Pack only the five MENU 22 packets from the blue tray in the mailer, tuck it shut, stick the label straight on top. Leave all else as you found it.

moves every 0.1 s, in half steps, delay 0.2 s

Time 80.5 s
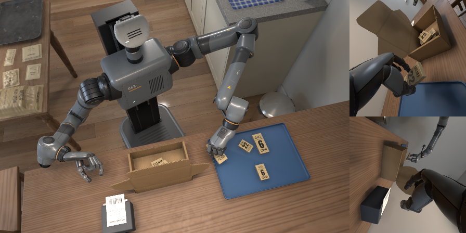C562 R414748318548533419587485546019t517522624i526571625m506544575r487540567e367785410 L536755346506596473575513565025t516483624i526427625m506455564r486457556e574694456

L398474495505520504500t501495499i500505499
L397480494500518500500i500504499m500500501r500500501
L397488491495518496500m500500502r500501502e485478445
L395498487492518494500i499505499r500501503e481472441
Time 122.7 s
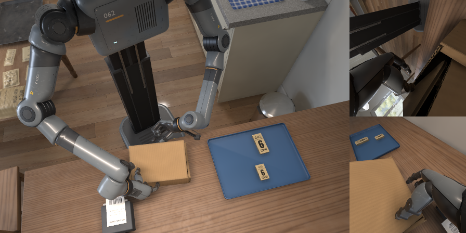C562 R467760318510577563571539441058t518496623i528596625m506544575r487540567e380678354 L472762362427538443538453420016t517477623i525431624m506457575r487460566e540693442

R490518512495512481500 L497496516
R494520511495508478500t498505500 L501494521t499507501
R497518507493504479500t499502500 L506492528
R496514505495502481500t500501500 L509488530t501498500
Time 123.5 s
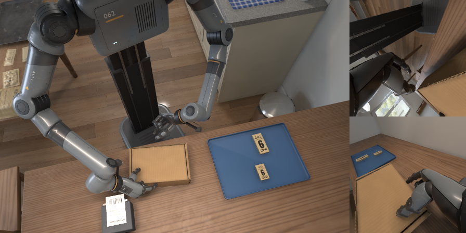C562 R465763320536574557571518432055t519499624i528596625m506544575r487540567e374681363 L474759371427538443538452421018t517478624i525431624m506457575r487460566e545691452

Rt495500499
hold
Rt494501500
Rt493501500
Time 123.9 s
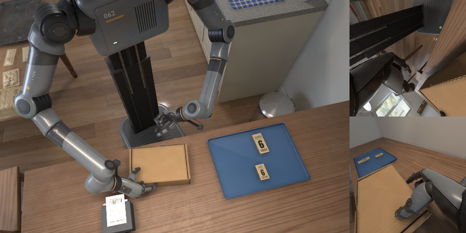C562 R465763320537573558571517432057t520496623i528596625m506544575r487540567e374682364 L475758372427537443538452421016t517476623i525431624m506457575r487460566e546690453

Rt492501500
hold
Rt492501500 L498502499
Rt491501500
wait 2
Rt491501499
R496500505t490499499i500501500 L504496495507494498500t500505500i501494500
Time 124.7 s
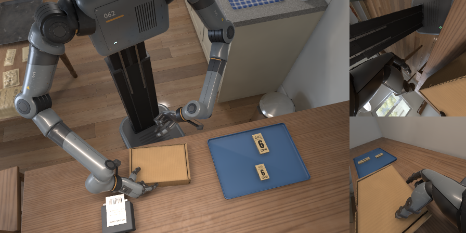C562 R465763320538573558571517432057t518496624i528596625m506544575r487540567e374682364 L475758372427537443538452421016t517476623i525431624m506457575r487460566e545691453

R496476502 L508490486517484495500
R491456495493504492500t499504499i500499500 L515482478528472494500
R486448492487512484500t506510500 L518476474539462493500
R479454491484520482500i500499500 L518476471543456494500
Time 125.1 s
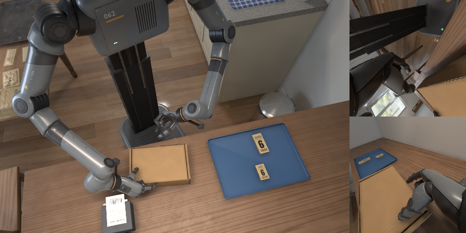C562 R464758319539573556571515431057t510497624i528597625m506544575r487540567e370680365 L477756369435547440546461420023t517481623i526426624m506457575r487460566e547689451

R477466494483524479500t503510500 L517478470545454495500
R478476492483524479500t501512500 L517480470545452498500
R476484491482526481500t500512500 L518482468544450499500
R478486492481528482500t500510500e476500550 L518486468544450499500
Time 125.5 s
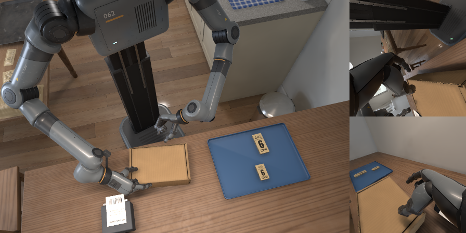C562 R460750317558572539559496419044t517510624i528596625m506544575r487540567e361678375 L481752363458569441571484431023t517481623i526425624m506457575r487460566e550687446

R478486495481528485500t500508500e480502548 L515486468544450499500e497496475
R478488495483528486500t500496500i500498500e489510558 L515486468543448501500
R477490497483530489500t501504499i499488501m500500499r500500499e496518566 L515488468542448503500
R474490497482530491500t500496500i500497500m500500501r500500501e502520571 L516490467540448501500
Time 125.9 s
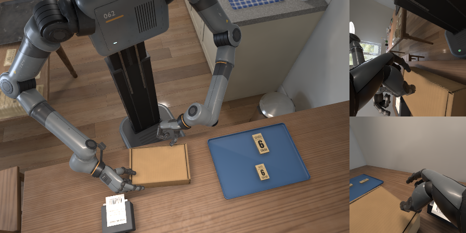C562 R455747314572568515539478410034t517519624i528596625m506544575r487540567e357679386 L486750356479587456592502461023t517481623i526425624m506457575r487460566e550686440

R476492498482530491500t500504500i499495500r500500501e513528577 L516490467540448501500
R476494498481530492500t500504500i500493499m500500501r500500501e525530584 L519490464540448501500
R474494500482530493500i499489500e530528581 L518492465539448503500
R472496500481532495500t500501500i499488500e529520569 L519494464537446504500
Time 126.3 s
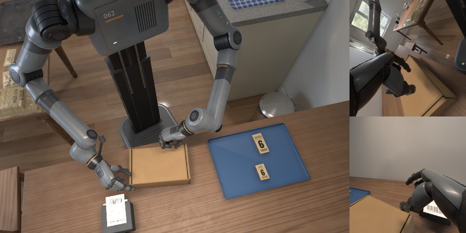C562 R450745313576563488516464408029t517520624i527587625m506544575r487540567e359685403 L490748349492597479600509501023t517481623i526425624m506457575r487460566e550684433

R472498503483532496500t500501500i499488500e526512554 L520494465537444504500
R470500502483532496500i499490500e523508544 L522494463536444503500
R468504502481532498500i500495500e521508538 L522494463536444503500
R466506504483532499500t500504499i499494499m500500499r500500499e521508532 L523496462535444505500
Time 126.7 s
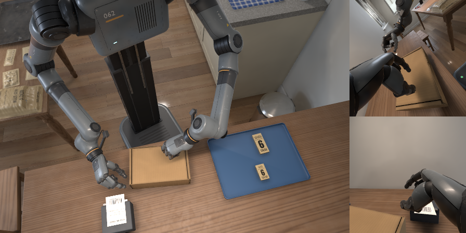C562 R443744312572558462492452413019t517522623i526572625m506544575r487540567e365688416 L494747342493600504590505544023t517481623i526425624m506457575r487460566e549681426

R466508504484532500500t501515497i499486496m500500497r500500497 L524496460531444507500
R465510502483532502500t500501500i500497500m500500499r500500499 L525496466528450507500
R463514504483530502500t499496501i500504501m500500501r500500501 L521496473521462506500
R469518503486528502500t499492502 L514496483513474503500
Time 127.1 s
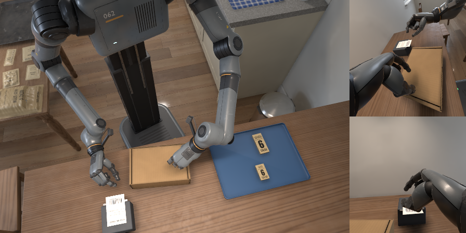C562 R434745311559552438472441424005t517531622i525561623m506544573r487540565e370690422 L499746334483595524565493576023t517481623i526425624m506457575r487460566e547679420

R479520501489522501500r500500501 L506498492
R488516498492514501500
hold
hold
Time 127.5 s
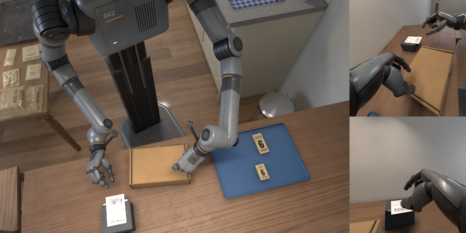C562 R429749311548546425461435435017t516523624i526569625m506544575r487540567e375692423 L501745332478594527556489582023t517481623i526425624m506457575r487460566e547678419

R499500502
hold
hold
R503522497t501501500i500499500
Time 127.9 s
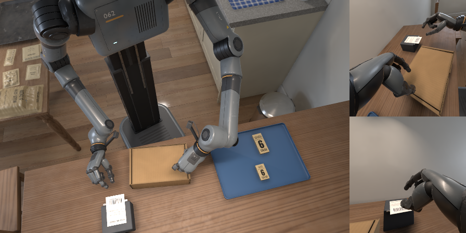C562 R429749311547546425461434435017t516523624i526569625m506544575r487540567e375692423 L501745332479594527556489582023t517481623i526425624m506457575r487460566e547678419

R502544494
R504558488t500501500
R505562484t500504500i500498500
R507550472500502500500t500506500i500496500
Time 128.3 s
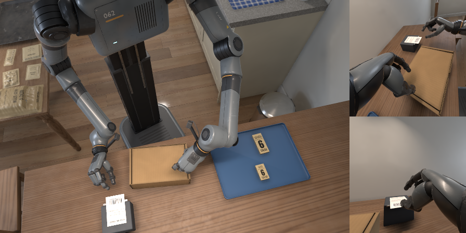C562 R429757310547546425461434435016t517524624i525568625m506544575r487540567e378695417 L501745332479594527556489582023t517481623i526425624m506457575r487460566e547678419

R509534463i500496500
R507516462t500503499
R505506468t500507498i499494498m500500498r500500498
R502502481t500501500i500499500m500499500r500500499
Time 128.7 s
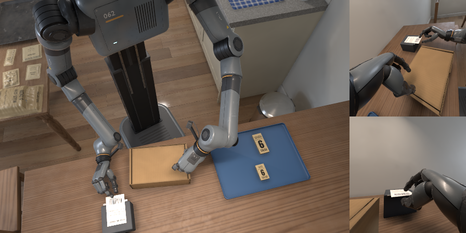C562 R431765303547546424461434436008t517530624i525564625m506544575r487540567e384698407 L501745332479594527556489582023t517481623i526425624m506457575r487460566e547678419

R499500494t500504499i500496499m500500499
Rt501507498i500494498m500500497r500500497
Rt500500501i500500501m500500501r500500501
Rt500500501i500500501
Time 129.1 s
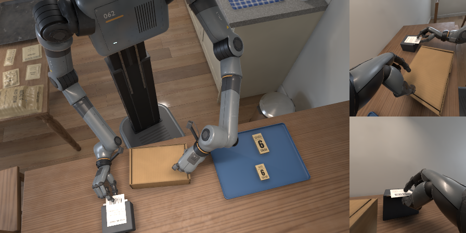C562 R431765300547546425461434436000t517535622i525559623m506544573r487540565e385699405 L501745332479594527556489582023t517481623i526425624m506457575r487460566e547678419

Rt499499502i500501502
Rt500503500i500497500
Rt500505500i500496500
Rt500505500i500495500
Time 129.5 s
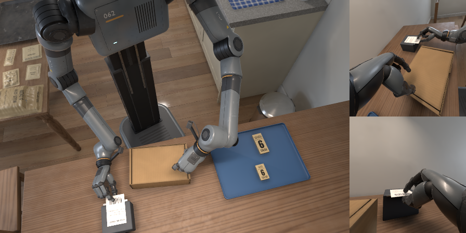C562 R431765300547546425461434436000t517535624i525559625m506543575r487540567e385699405 L501745332479594527556489582023t517481623i526425624m506457575r487460566e547678419

Rt500504500i500496500
Rt500504500i500495500
Rt501503498i500496498m500500499
Rt501507497i500493496m500500497r500500497
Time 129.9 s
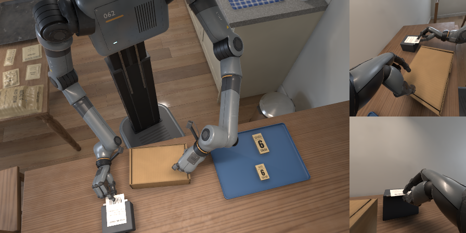C562 R431765300547546424461434436000t517539624i524555625m506543575r487540567e385699405 L501745332479594527556489582023t517481623i526425624m506457575r487460566e547678419

Rt501509496i499491495
Rm500500497r500500497
Ri499491497m500500497r500500497
Rt501508497i499490496m500500497r500500497
